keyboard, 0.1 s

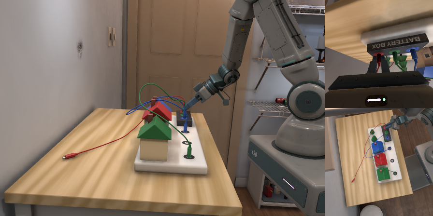R 114 274 1128, -71 69 15, -21 0 -98, 11. Base. Camera 352, 1 24 97, 100 -5 0

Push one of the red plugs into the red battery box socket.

> x11
